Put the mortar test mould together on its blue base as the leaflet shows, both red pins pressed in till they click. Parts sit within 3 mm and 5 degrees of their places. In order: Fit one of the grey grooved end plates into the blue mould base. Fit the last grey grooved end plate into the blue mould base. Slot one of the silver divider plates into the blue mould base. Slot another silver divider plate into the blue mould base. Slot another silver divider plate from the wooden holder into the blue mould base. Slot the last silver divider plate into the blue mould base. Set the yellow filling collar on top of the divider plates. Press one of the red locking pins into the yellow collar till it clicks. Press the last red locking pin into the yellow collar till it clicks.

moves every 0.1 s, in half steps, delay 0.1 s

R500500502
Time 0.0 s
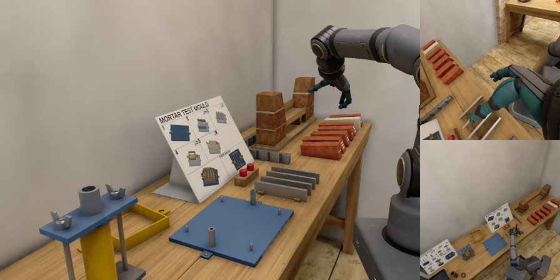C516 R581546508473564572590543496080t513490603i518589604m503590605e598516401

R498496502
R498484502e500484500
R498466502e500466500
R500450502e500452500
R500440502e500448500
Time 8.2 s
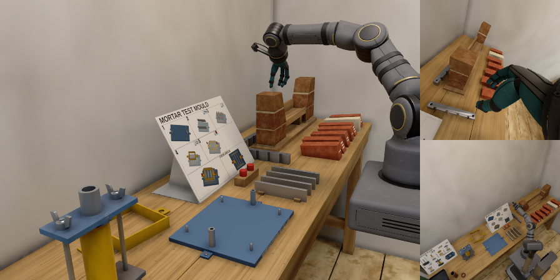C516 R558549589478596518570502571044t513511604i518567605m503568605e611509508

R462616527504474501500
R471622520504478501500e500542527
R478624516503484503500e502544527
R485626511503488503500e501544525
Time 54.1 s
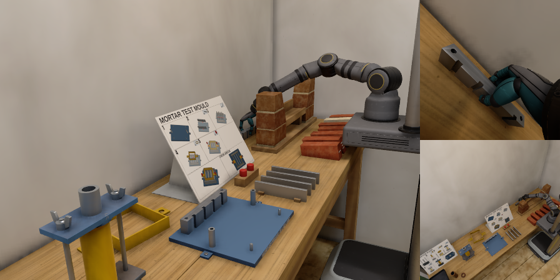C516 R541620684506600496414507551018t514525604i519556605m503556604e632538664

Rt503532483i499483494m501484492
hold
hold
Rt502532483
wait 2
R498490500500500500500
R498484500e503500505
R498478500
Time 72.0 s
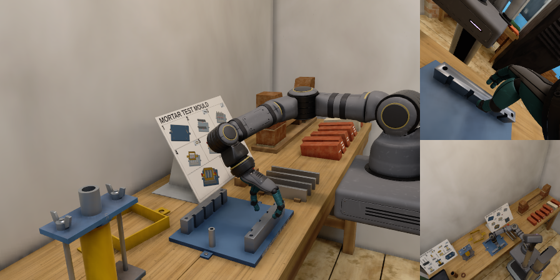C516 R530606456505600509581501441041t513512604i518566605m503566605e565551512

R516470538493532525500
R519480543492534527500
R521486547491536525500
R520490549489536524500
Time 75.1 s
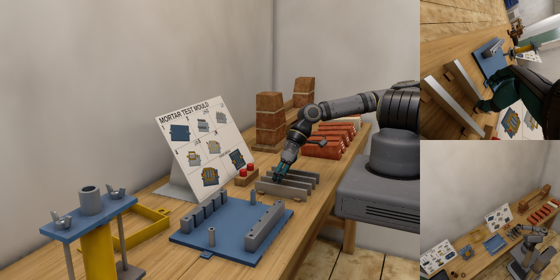C516 R550608510470594518449500414041t513512604i518566605m503566605e651552530

hold
hold
R498516502t500502500i500498500m500498500
R498530500t500505500i500495500m500495500
R500540500e494520501
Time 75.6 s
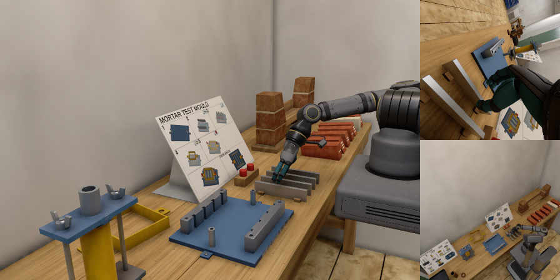C516 R549609510470594518449500414040t513513604i518565605m503566605e651552530

R500540500i500496500m500495500
R500536500t500503500i500497500
R500530500t500499500i500501500m500501500
R500518500t500504500i500498500m500499500
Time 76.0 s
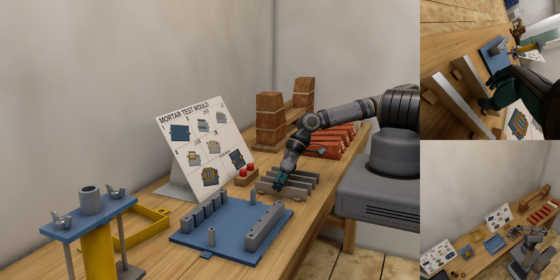C516 R549616510470594517449500414030t513517604i518560605m503560605e650555530

Rt500500501i500499500
Rt500502500i500499500m500499500
Rt500509498i500494499m500496499
Rt500503500i500499500m500499500
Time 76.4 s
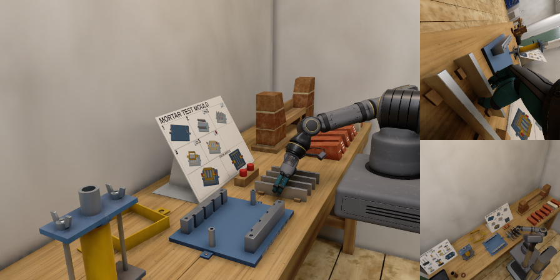C516 R549619510470594518449500414028t513518604i518559605m503559605e650556530

Rt500504500i500496500m500495500
Rt500507500i501492498m500492497
Rt502517494i501490497m500491496
Rt503518493i500491497m501491496
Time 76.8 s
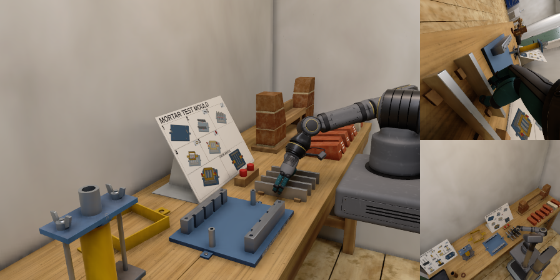C516 R549619510470594518449500414017t513524604i518554604m503554604e650556530

Rt503518492i499491496m501492495
R498500500t503517491i499491496m501492495
Rt502517491m500492495
hold
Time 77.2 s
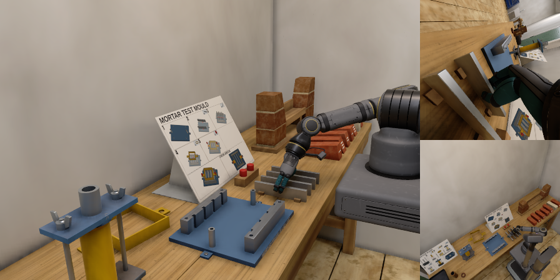C516 R549619510470594518449500414005t514532602i518549603m504549601e650556530

hold
hold
R500480500
R500460500
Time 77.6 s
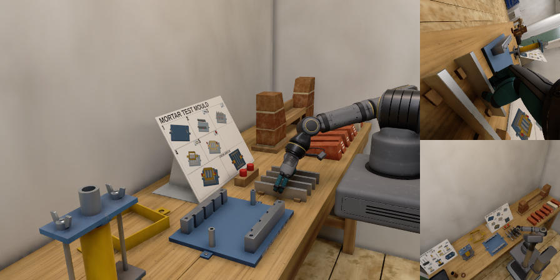C516 R549619510470594517449500414005t514532601i519549603m504549601e650556530

R498442500e507482497
R495428495e504478499
R482420478e488476508
R464416456500498500500
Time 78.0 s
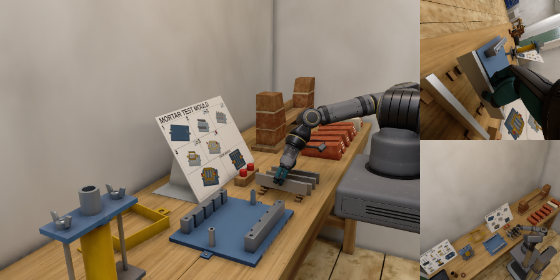C516 R549610510471594518449500414004t515532601i519550603m504549601e651553530

R445430433500496500500
R432448416500494500500
R424466404
R421478401500496502500e379466523
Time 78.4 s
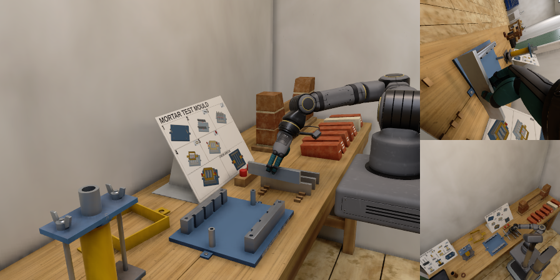C516 R541598500471594517451501413004t515532601i519550603m504549601e640545535

R419486399498496502500
R419492399498494502500
R421496399
R421498399500496502500e369482474
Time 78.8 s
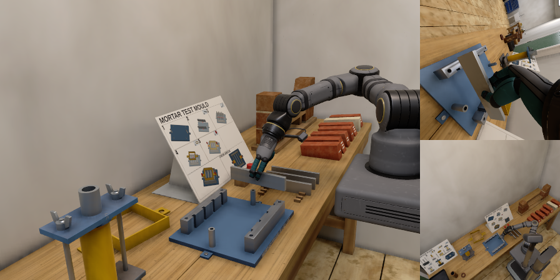C516 R526595482470594516454500411004t515532601i519550603m504549601e616539538

R421500401500496502500e371492462
R421506401500494502500e375504453
R424514406e386508447
R432522416500496502500
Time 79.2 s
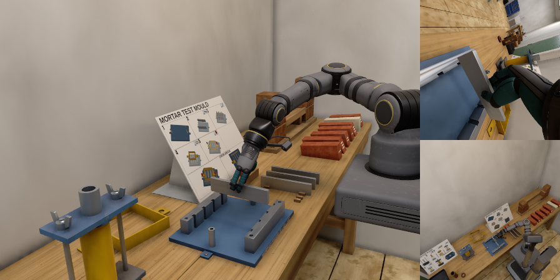C516 R511596463470594515456500410004t515532601i519550603m504549601e593537532

R451532441500496502500
R471534465
R486524487
hold
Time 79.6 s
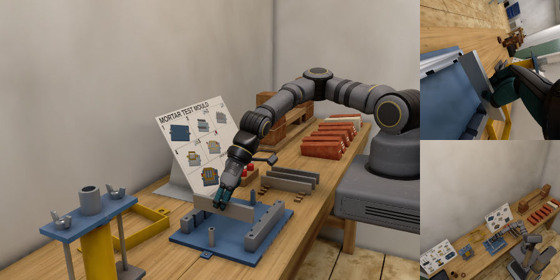C516 R502602451470594514459500409004t515532601i519550603m504549601e578539524

hold
R502498502
hold
hold
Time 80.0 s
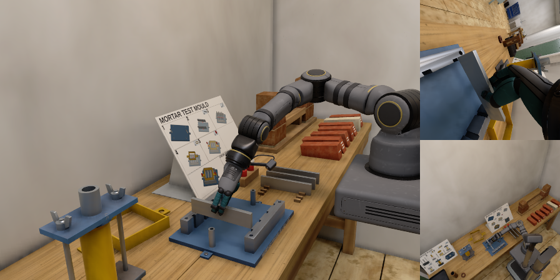C516 R501603450469594514459500409004t515532601i519550603m504549601e577540523

hold
R503494503
hold
hold
hold
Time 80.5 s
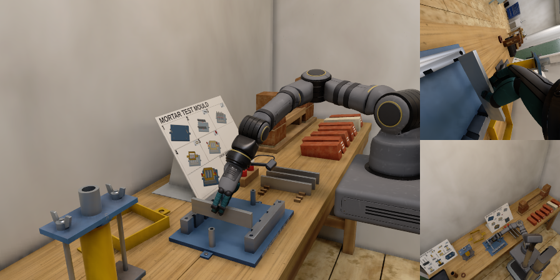C516 R501603450469594514459500409004t515532601i519550603m504549601e578540523

R501500504495496497500
R501506504491494494500
R501506504491494494500
R502504502
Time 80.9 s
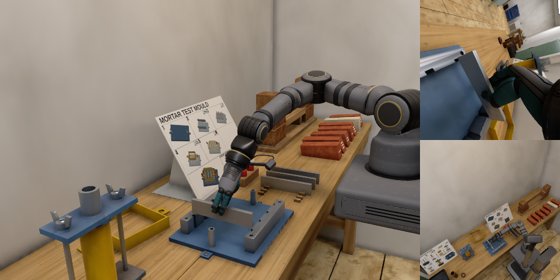C516 R501604451470595511460498408004t515532601i519550603m504549601e578542524

R502500500
R500500500
R502500500
R503498505
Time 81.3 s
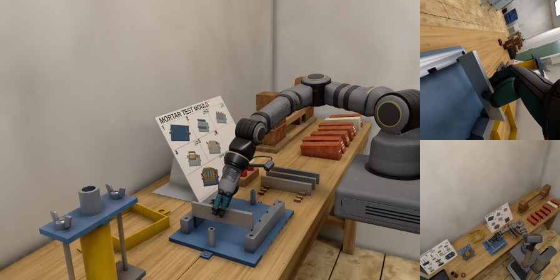C516 R501605451472595509462497408004t515532601i519550603m504549601e578544524

R503498505
R501498504
R498500502
R498500502
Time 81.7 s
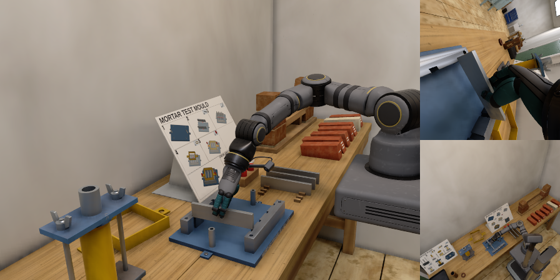C516 R501606451472595509462497408004t515532601i519550603m504549601e578544524

R498500500
R498498500
R498498500
R500498500
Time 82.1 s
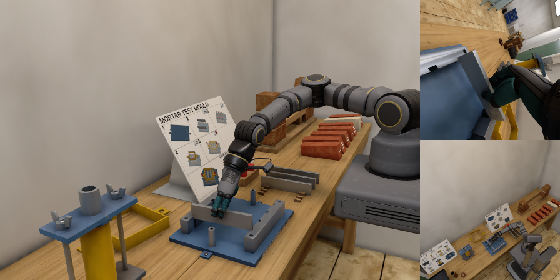C516 R501607451472595509462497408004t515532601i519550603m504549601e578544524

R502500502
R503500505
hold
R501498504
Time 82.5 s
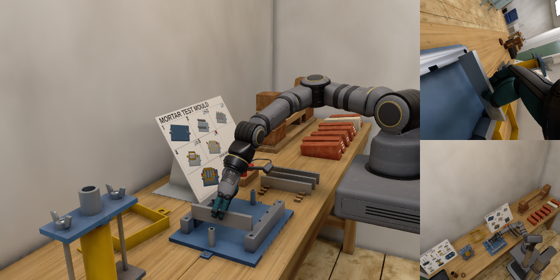C516 R501607451472595509462497408004t515532601i519550603m504549601e578544524

R502498502
R502500500
hold
hold
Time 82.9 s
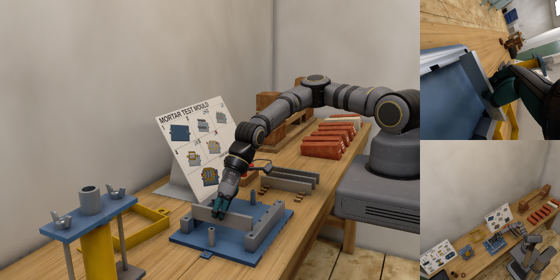C516 R501608451471595509462497408004t515532601i519550603m504549600e578544524

hold
hold
R502506500502500500500
R502518498504500499500
R502526498
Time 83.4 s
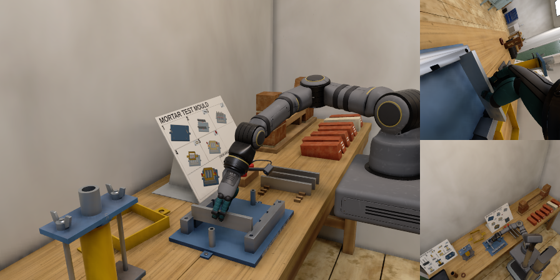C516 R501608451471595509462497408004t515532601i519550603m504549600e578544524

R502528498e495514497
R502526500e495518497
R502524500e498516500
R502514500
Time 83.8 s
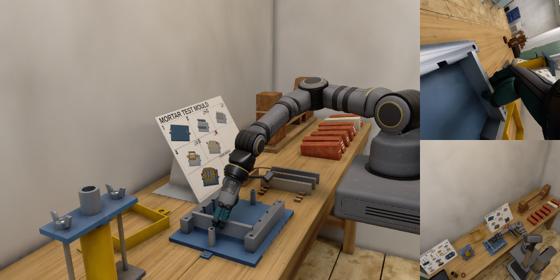C516 R501614451472595511462499408004t515532601i519550603m504549600e576546523

hold
hold
hold
R502502500t500509496i500495498m500497498
Rt501500500i500499500m500499500
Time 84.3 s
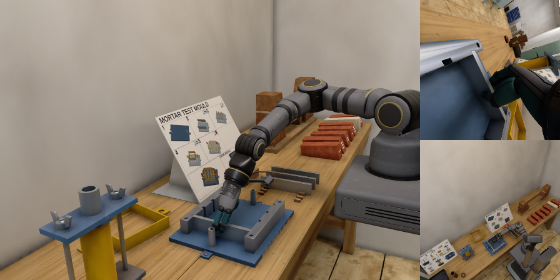C516 R501616451472595511462499408004t515532601i519550603m504548600e576548523

Rt500499500i500501500m500501500
R502498502t500499500i500502500m500502500
R500480502t500499500i500502500m500503500
R502460502t500498500i500503500
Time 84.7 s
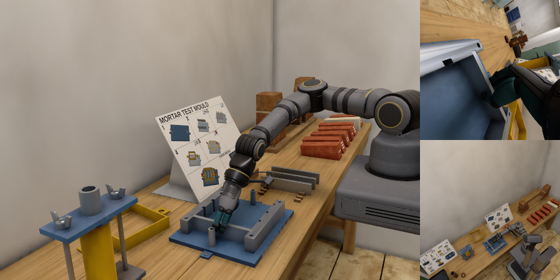C516 R501616451472595511462499408008t515530601i519551603m504550600e576548523

R505442507t500497500
R511436515500502500500t499496501i500502501m500501501
R530442541t499494502i499502501m500503503e548474533
R551454566500504502500t498494503i499503502m500505504e574482546
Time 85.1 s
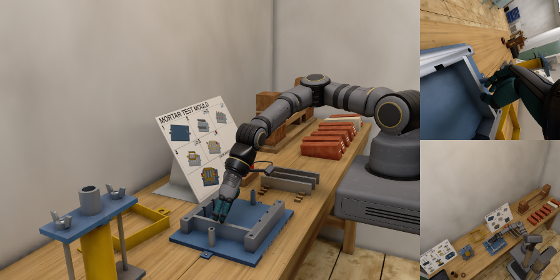C516 R502607452472595511461499408013t515527602i519554603m504552601e578543524

R567470588500506502500t498495502i499503501m500505503e601486556
R572482593502506500500e608486550
R574490595502506500500m500502501e616496543
R575492598t500499500i500501500e622504534
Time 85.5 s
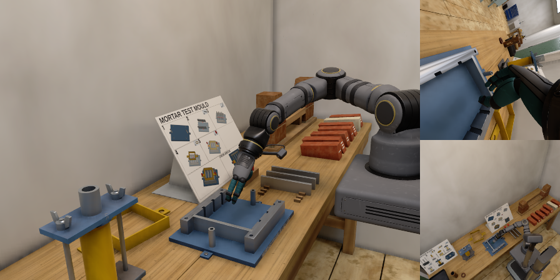C516 R512601465471595512458499409023t513521604i518557605m504557605e594540533

R575496598500504500500e624510524
R575498598500504500500e630518515
R575500598502506500500e624522502
R575502598502506500500e624524492
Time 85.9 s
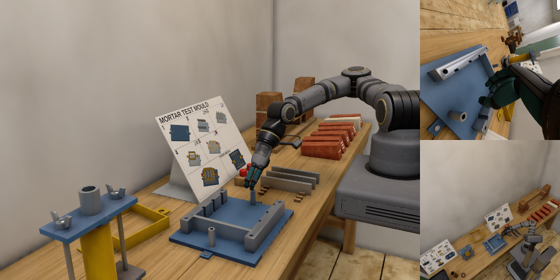C516 R526600483471595513456499410025t513521604i518558605m504558605e616541538

R575504598502506500500e621524481
R573506597e612530473
R573508597502504500500e604532465
R573512597502506500500m500501500e595532459
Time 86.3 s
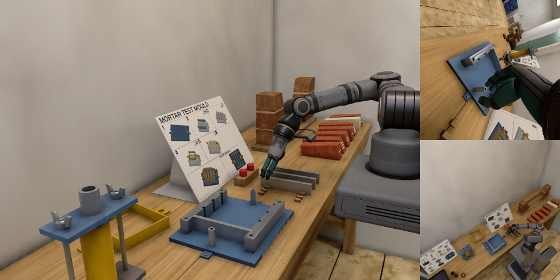C516 R540601500470594515453499412025t513521604i518558605m504558605e639546535

R570520593
R562530583500506498500
R544536561500504498500
R525538536
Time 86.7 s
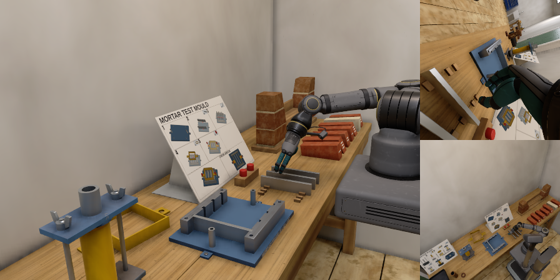C516 R552604517470594517450500413025t513520604i518558605m504559605e655551528

R511526517
hold
hold
hold
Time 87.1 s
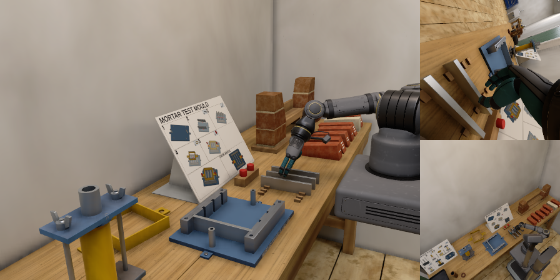C516 R556609521471594517449500414025t513520604i518558605m504559605e657553526

hold
hold
R498500500
R496502499
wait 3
